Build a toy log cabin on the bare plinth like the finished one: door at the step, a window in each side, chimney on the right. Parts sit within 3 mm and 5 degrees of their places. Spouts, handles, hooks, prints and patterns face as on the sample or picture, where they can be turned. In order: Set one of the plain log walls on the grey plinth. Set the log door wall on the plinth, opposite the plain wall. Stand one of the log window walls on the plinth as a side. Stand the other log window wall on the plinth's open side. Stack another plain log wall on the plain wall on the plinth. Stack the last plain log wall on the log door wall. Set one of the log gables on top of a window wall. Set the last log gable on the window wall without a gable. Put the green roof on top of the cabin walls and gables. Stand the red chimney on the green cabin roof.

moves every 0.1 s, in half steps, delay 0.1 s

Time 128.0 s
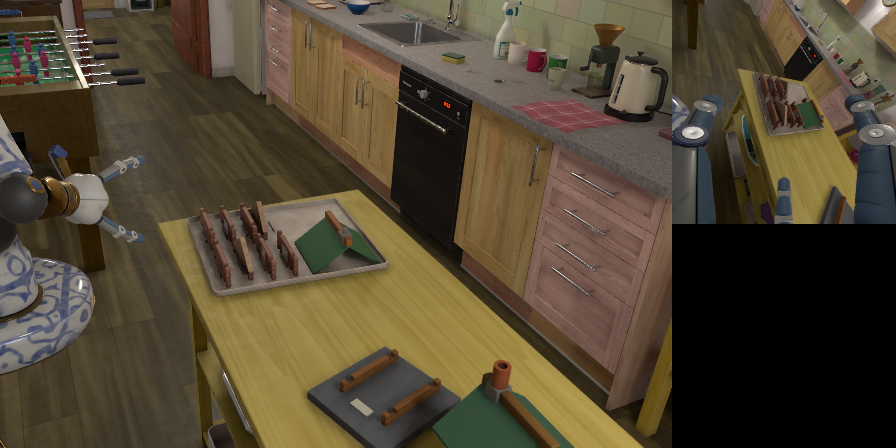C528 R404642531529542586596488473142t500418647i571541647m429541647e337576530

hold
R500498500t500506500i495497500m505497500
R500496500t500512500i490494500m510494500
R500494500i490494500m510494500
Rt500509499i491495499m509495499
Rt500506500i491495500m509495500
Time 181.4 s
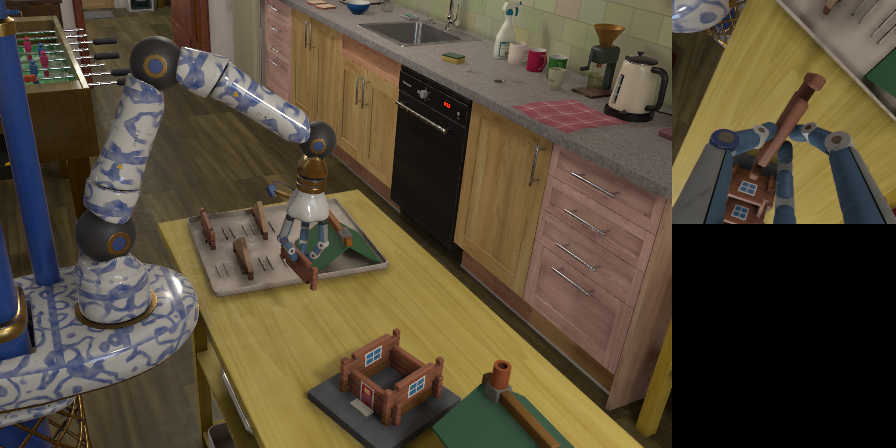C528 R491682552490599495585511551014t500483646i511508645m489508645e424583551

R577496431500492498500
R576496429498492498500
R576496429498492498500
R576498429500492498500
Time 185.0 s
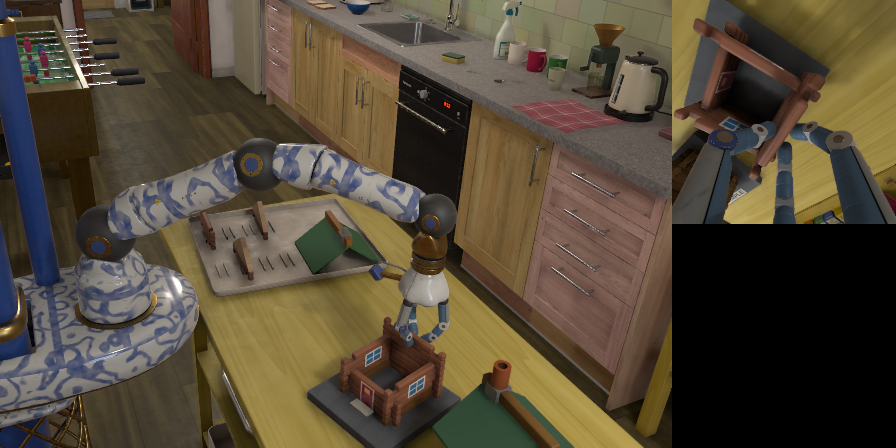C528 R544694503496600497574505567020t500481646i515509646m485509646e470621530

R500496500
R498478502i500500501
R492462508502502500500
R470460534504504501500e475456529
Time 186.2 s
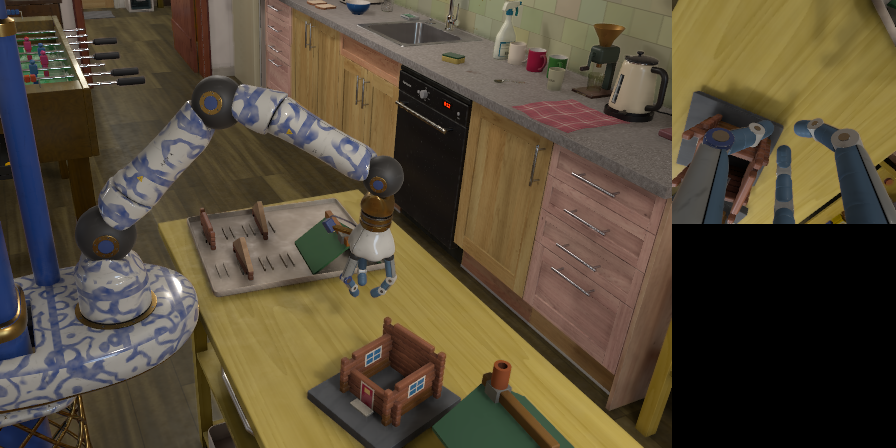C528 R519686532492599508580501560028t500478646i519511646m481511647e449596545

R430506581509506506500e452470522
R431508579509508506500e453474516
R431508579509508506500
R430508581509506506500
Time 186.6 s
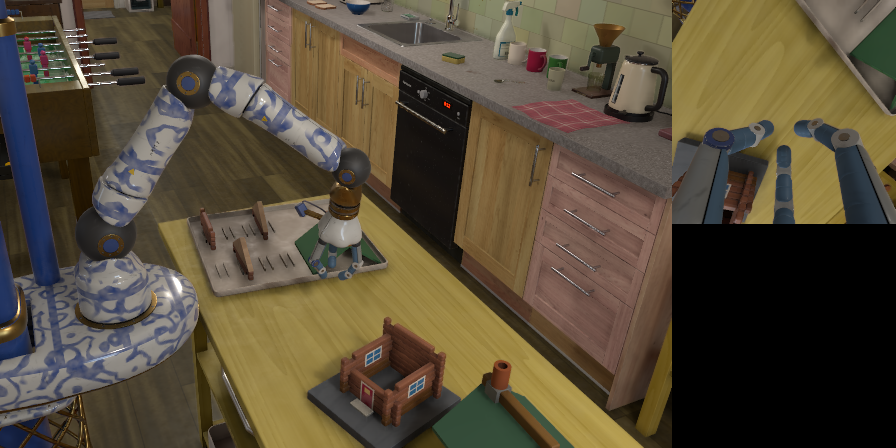C528 R503688550490598515583500556028t500478646i519511646m481511647e437589549

R431510579509506506500
R431510579509506506500
R429510578509506506500
R431510579509506506500
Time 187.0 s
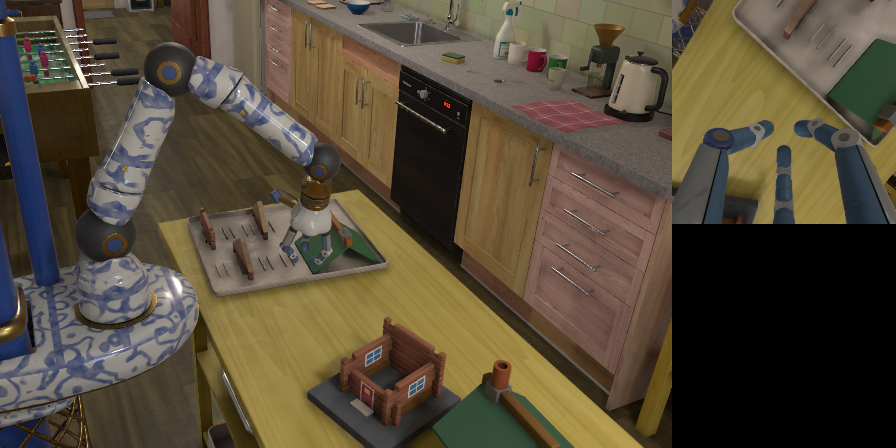C528 R488690568487597522586500552028t500478646i519511646m481511647e427585550

R431510577508508508500
R431510579510508509500
R431512579509506506500
R431512579509506506500
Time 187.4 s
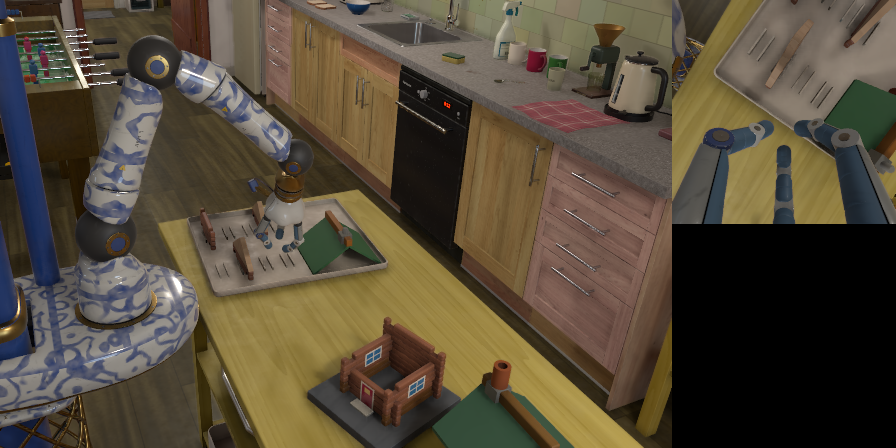C528 R472693586484594529588501547028t500478646i519511646m481511647e421582551

R431512579509506506500
R431510579509506506500
R431510579509506506500
R431512579509506506500
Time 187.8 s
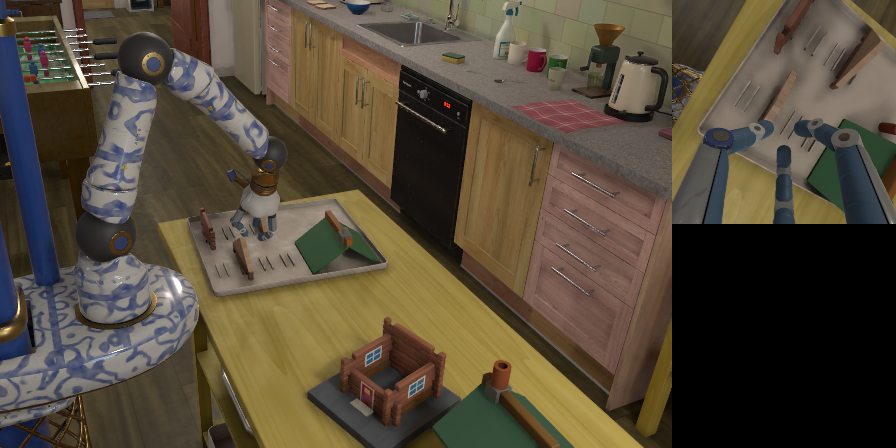C528 R457695604481592535590502543028t500478646i519511646m481511647e416581553

R431512579509506506500
R433512577510506509500e489506528
R433514579510506509500e492508533
R433516577509506506500
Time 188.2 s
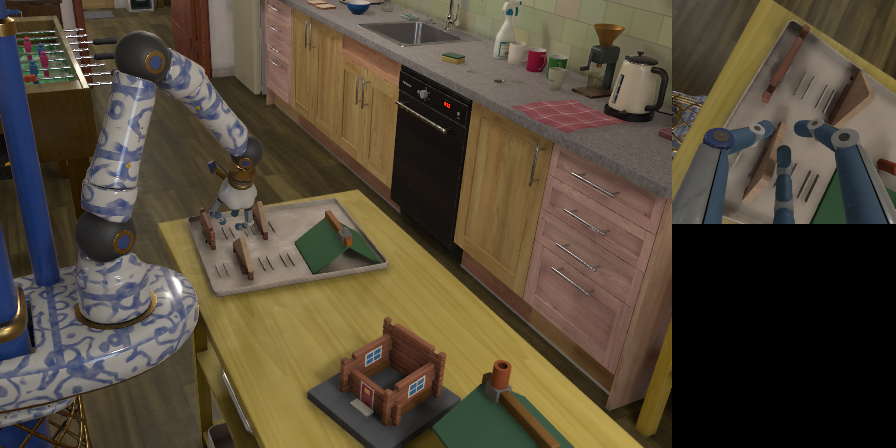C528 R441698621478589541592505538028t500478646i519511646m481511647e414582558

R438514572509506506500
R452516557507506506500
R469518538
R486510517
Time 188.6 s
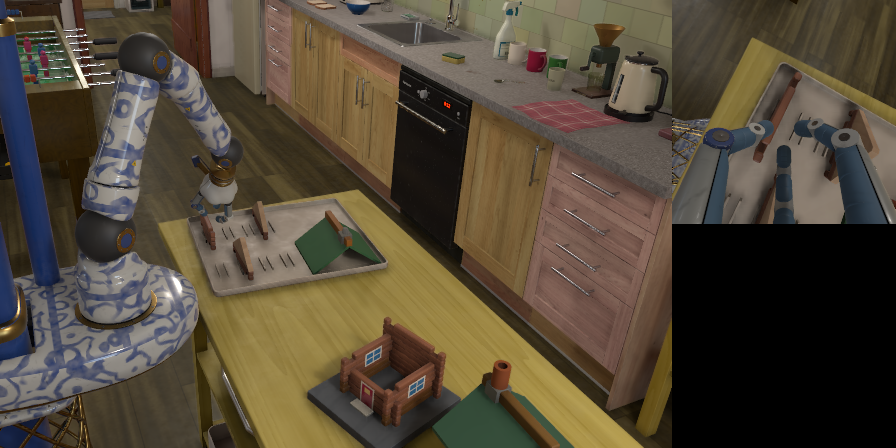C528 R428702637476585546594507535028t500478646i519511646m481511647e413585565

R497502505
R502500500502500500500
hold
hold
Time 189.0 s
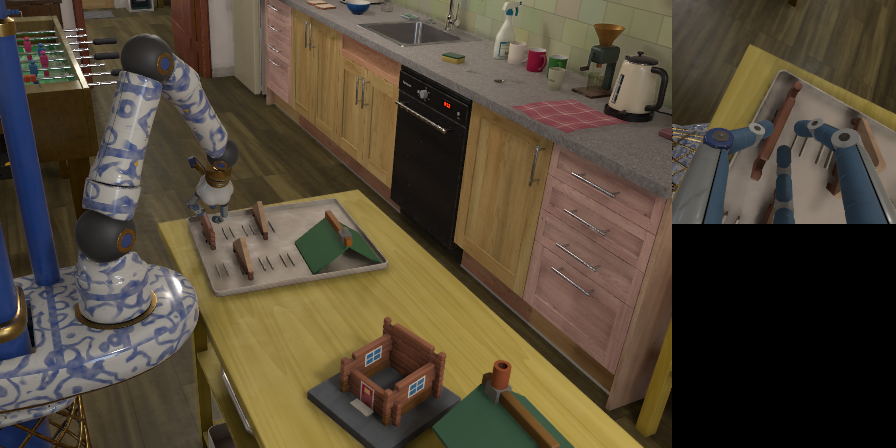C528 R426703639476585547594507534028t500478646i519511646m481511647e414586566

R497512503
R494526509
R496530509
R496530507
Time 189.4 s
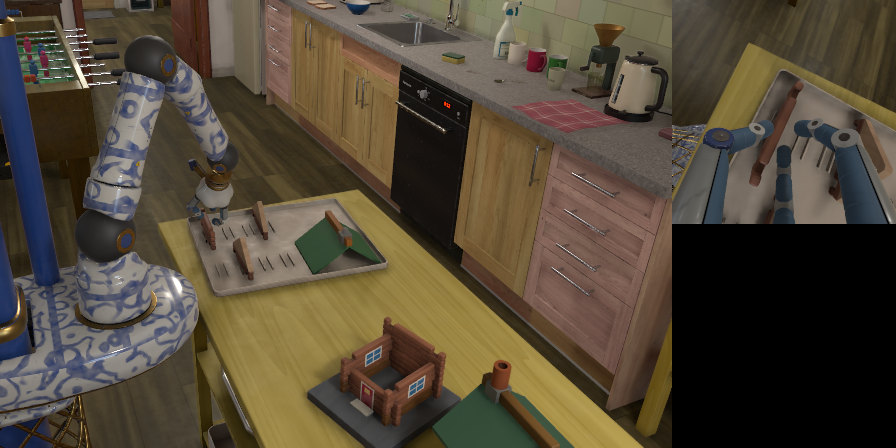C528 R425706640476585547594507534028t500478646i519511646m481511647e415587568

R497528505
R499526504
R500514502
R500504500
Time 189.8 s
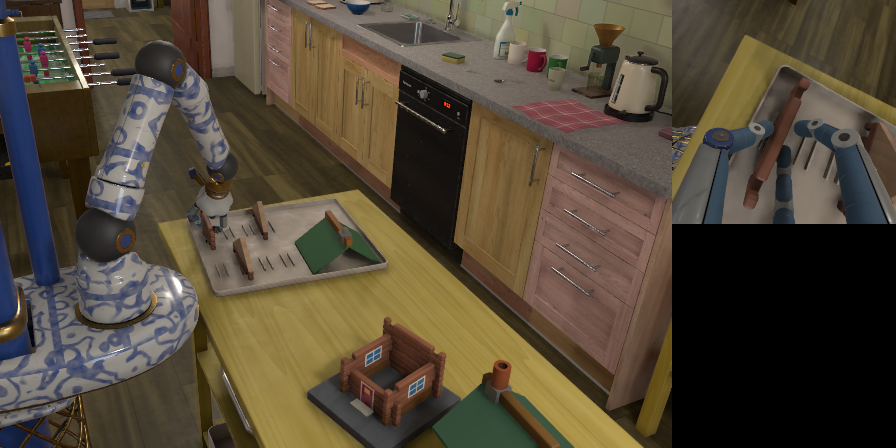C528 R424713641476585547594507534028t500478646i519511646m481511647e419590573

hold
Rt500502500i498499500m503498500
Rt500505500i497498500m505497500
Ri497498500
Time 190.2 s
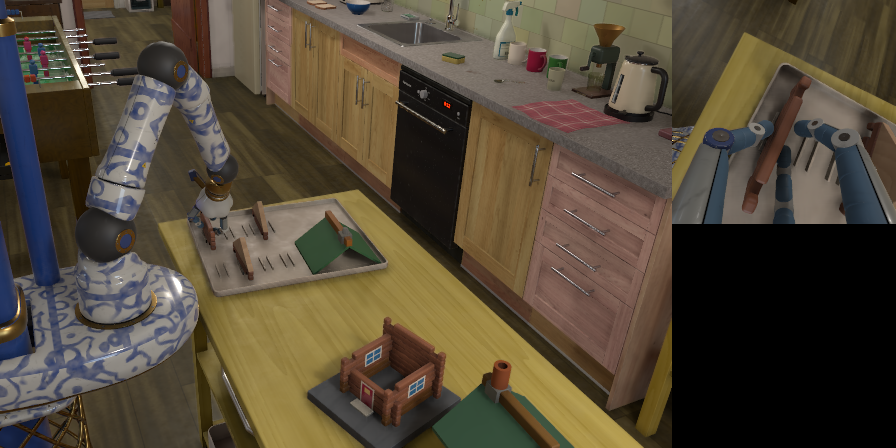C528 R424713641476585547594507534028t500478646i519511646m481511647e419591573

Rt500505500i496498500m504498499
Rt500501500i500499500m502499499
Rt500503498i496498498m505497497
R500496500t500503498i496497498m505496497
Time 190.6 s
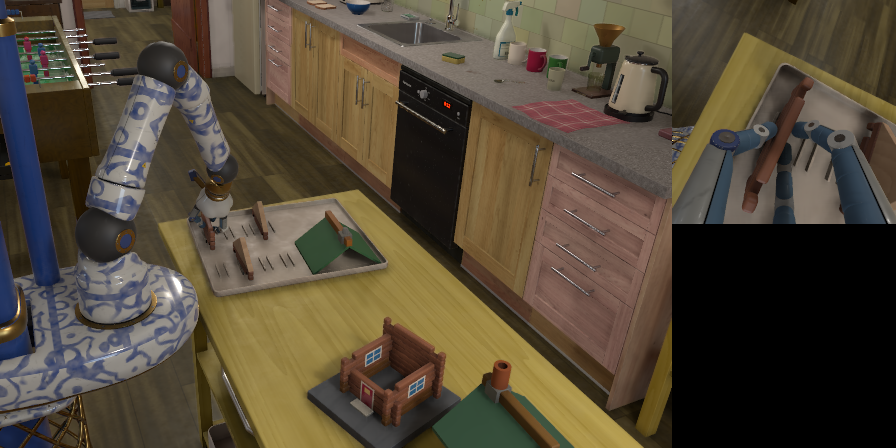C528 R424713641476585547594507534020t500482647i516509646m485509647e419591573

R500476500t500505498i495497498m506496498
R503454495i497497499m504497499
R519436478500510500500i499498499m502497499
R538428459500522500500
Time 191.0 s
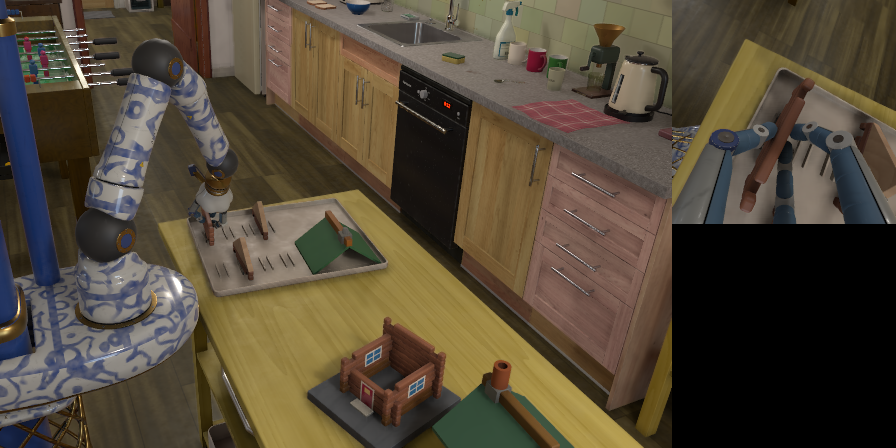C528 R425708641476585548594507534015t500482646i513508645m489508645e416588570

R550436444500528500500
R558448433500534500500
R564460428500538500500
R564468426500538500500t500505498i500497500m500496499
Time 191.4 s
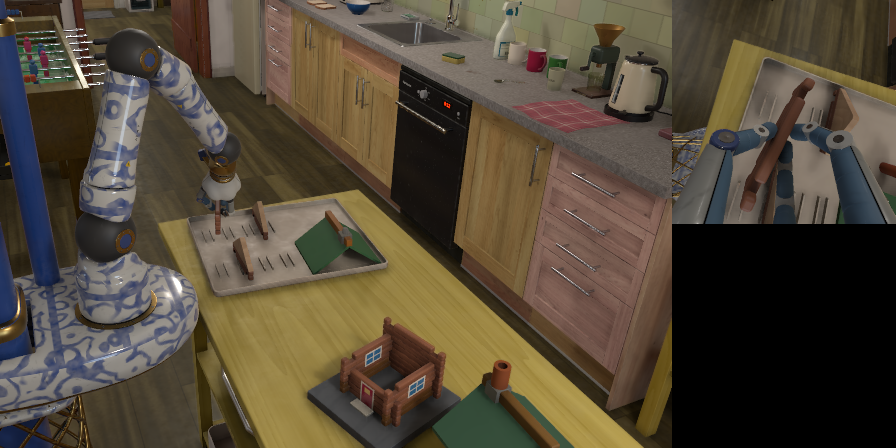C528 R435694630487584552599507514015t500483646i513508645m489508645e409580554

R564474426498538502500
R562478426498538502500
R560480425498538500500
R560482427498538500500
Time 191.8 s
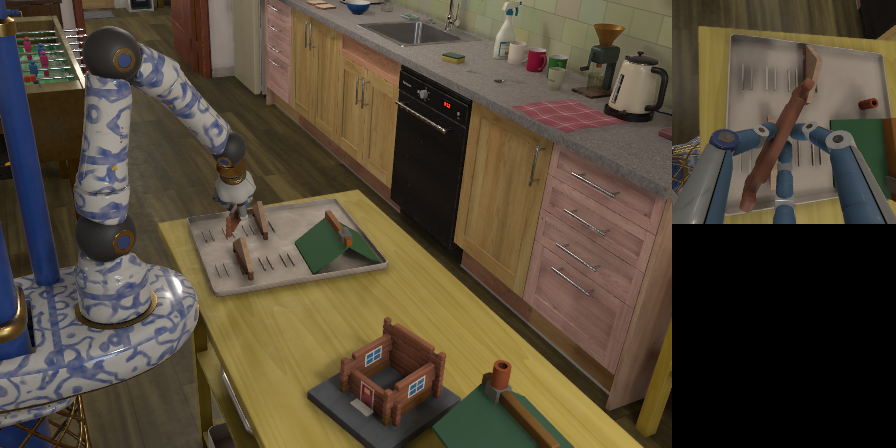C528 R450688613501584554599508486015t500483646i513508645m489508645e404577542

R560486427500538500500
R558488425500540500500
R554488424498540500500
R554488426498538500500
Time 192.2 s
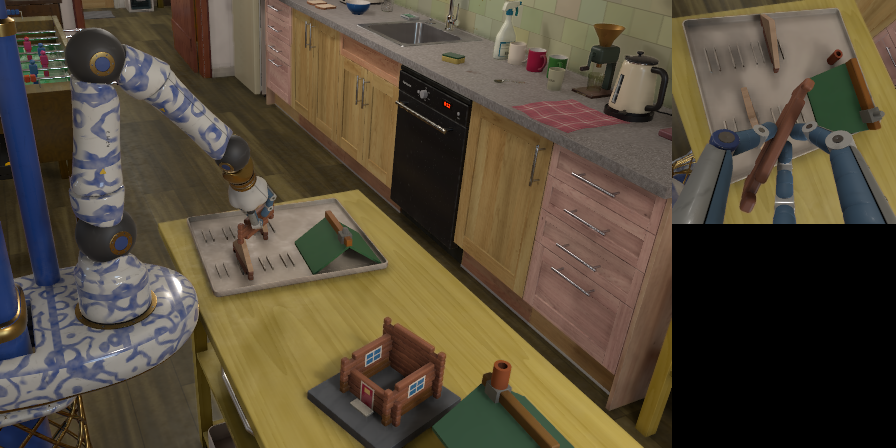C528 R463684597516584551590508458015t500483646i513508645m489508645e400576534

R554490426498538500500
R554492426498538500500
R552492426498538500500
R550492425498540500500
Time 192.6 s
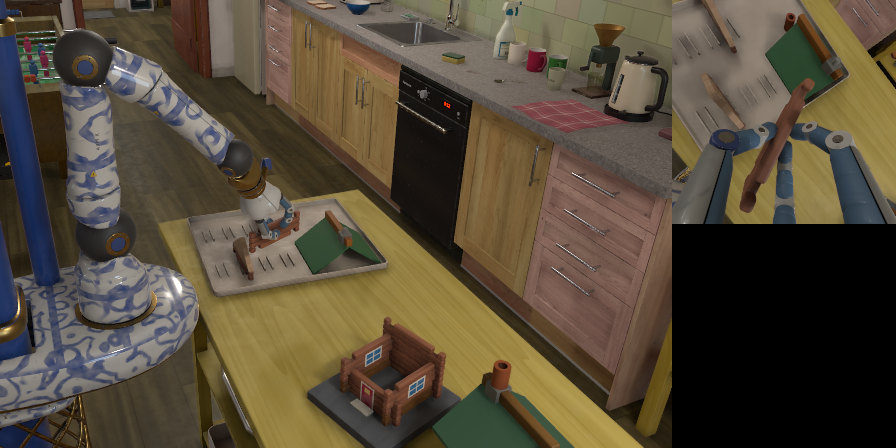C528 R475682580530584544575508434015t500483646i513508645m489508645e397576530

R549494427498540500500
R547494427498538500500i501496499m499496500
R546494424498538500500
R546494424498538500500
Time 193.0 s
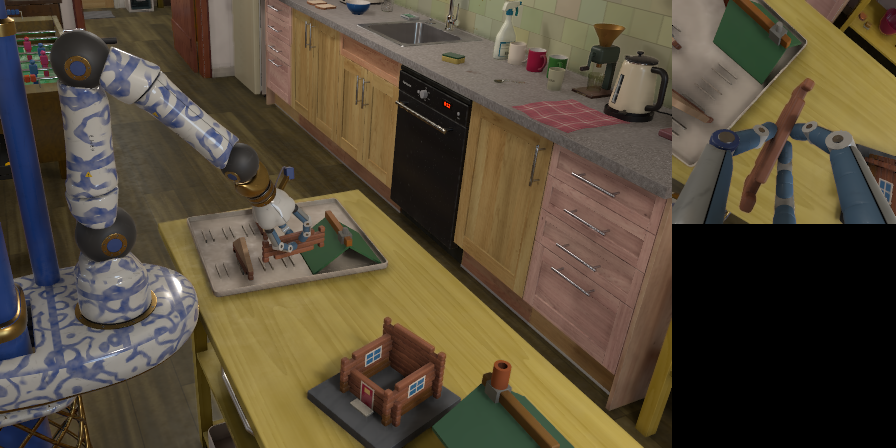C528 R486680564542585533552508415015t500482646i513508645m489508645e396576530

R544496426498538500500
R542496425498538500500
R542496425500538500500
R540498425500540500500
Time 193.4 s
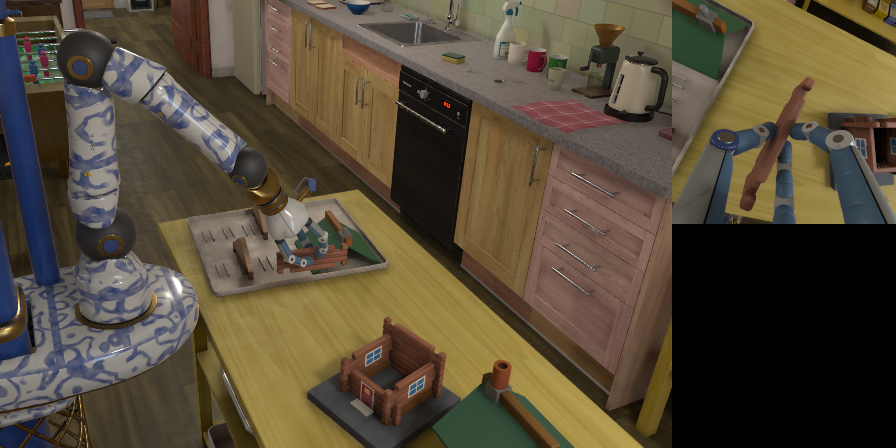C528 R495679547549585520526507404015t500482647i513508645m488507646e399576531

R540498425498538500500
R538498424498538500500
R536498424498538500500
R536498424498538500500
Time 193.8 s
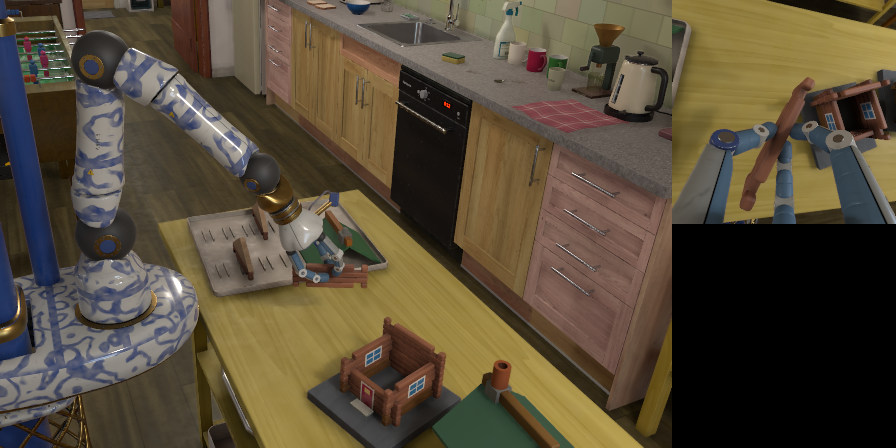C528 R504678530553585505497508400015t500482647i513508645m488507646e405577532

R536500424498538500500
R534504424498540500500
R532506423498538500500e548512523
R530506423500538498500
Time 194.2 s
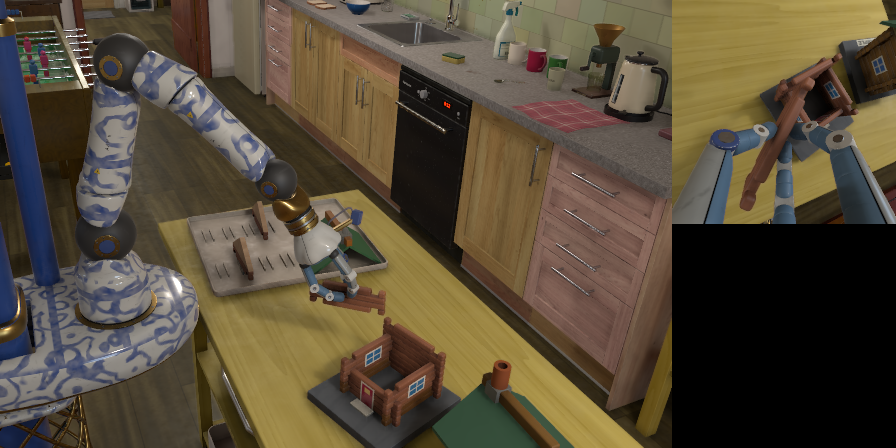C528 R512678512552585489469507405015t500482647i513508645m488507646e413578534

R529508425500538498500
R530512423498538500500
R528522424498538500500
R524530430498536500500
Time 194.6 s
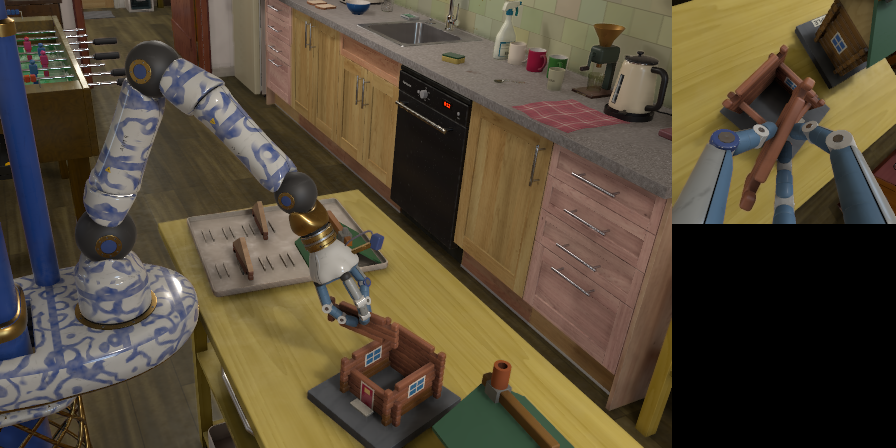C528 R518680495547585475443508418015t500482647i513508645m488507646e426582539

R515538450498524500500
R509540471498514500500
R503526488
Ri501498500m500496499
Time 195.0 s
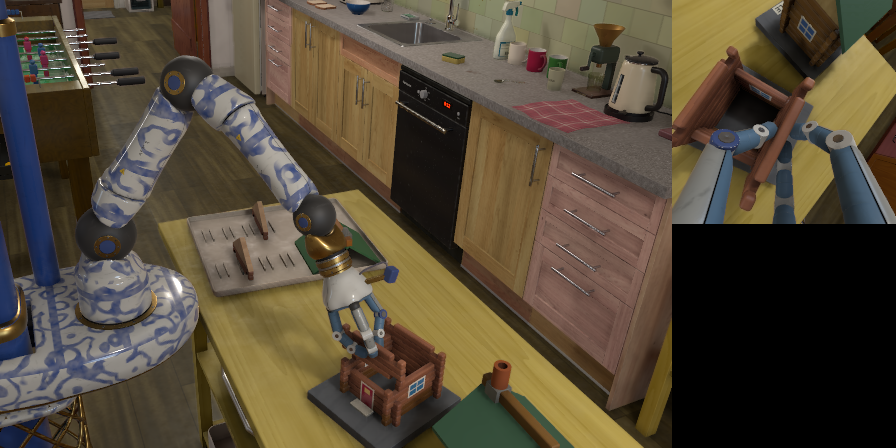C528 R522688483541585466428507431015t500482647i513508645m488507646e439589541

R500500502500500500500
hold
R500502500
R498506500501498504500
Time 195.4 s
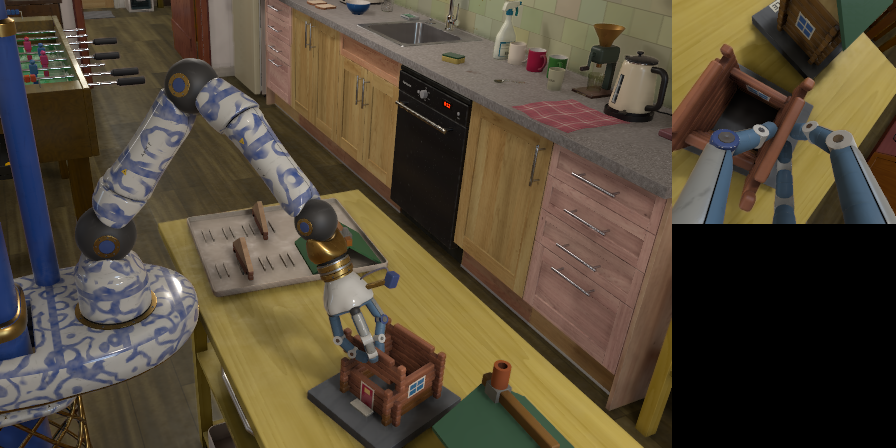C528 R522689483541584466428507431015t500482647i513508645m489507646e440589541

R500512502501496506500
R502516502501496506500
R500514502
R500512500
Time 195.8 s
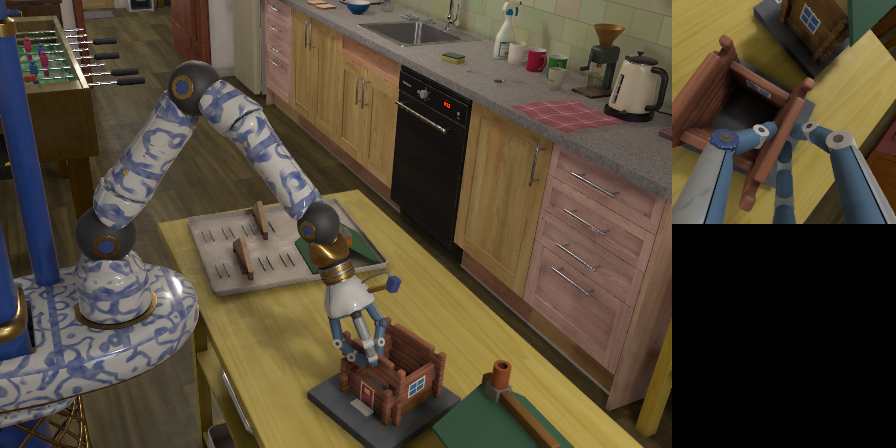C528 R522692483538586467429505430015t500482647i513508645m489507646e441591540

R500514500
R500514500
R500512500
R500506500
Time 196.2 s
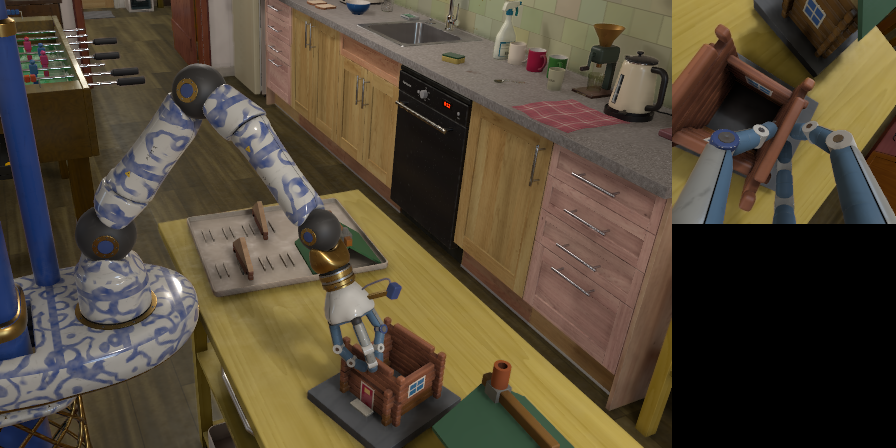C528 R522695483538586467429504430015t500482647i513508645m489507646e443592540

R500502500
hold
hold
Rt500503499i500499500m500498500
Rt500500501i500499500m501500500
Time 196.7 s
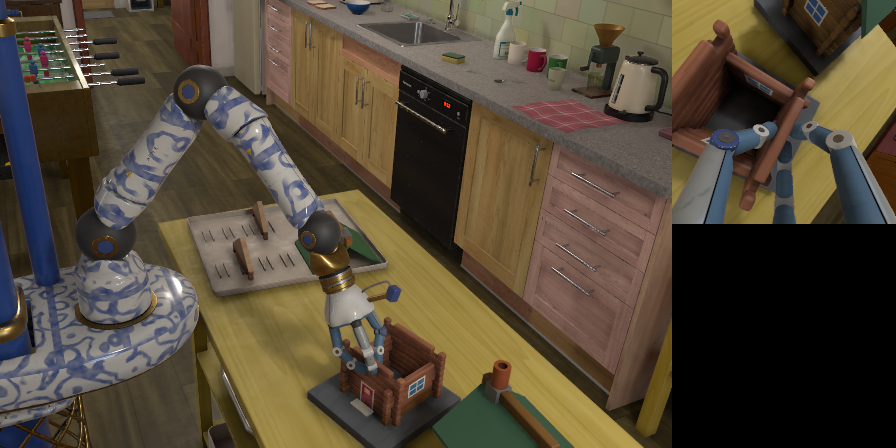C528 R522696483538586467429504430015t500482647i513508645m489507646e443592540

Rt500499500i501500500m499500500
Rt500498500i502501500m498501500
Rt500498499i503501500m497501500
Rt500497499i503502500m496501500
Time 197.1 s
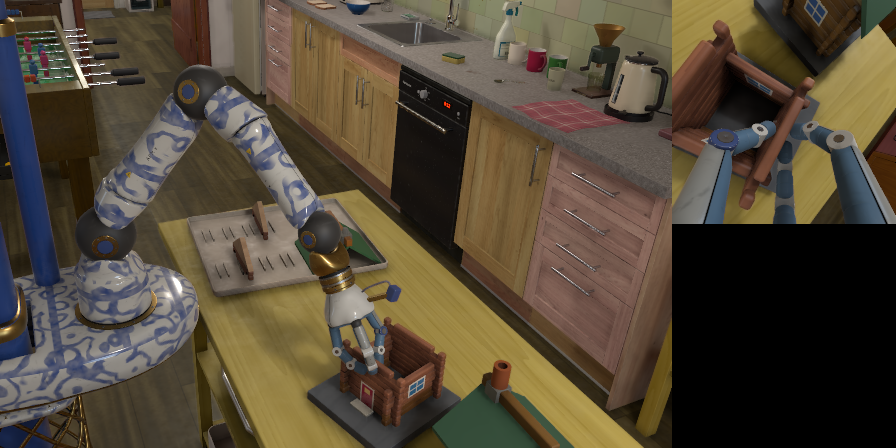C528 R522696483538586467429504430018t500480647i514509645m488508646e443592540

Rm497501500
Rt500499500m496502500
R500488500i502501501m496502500
R500466500i502501501
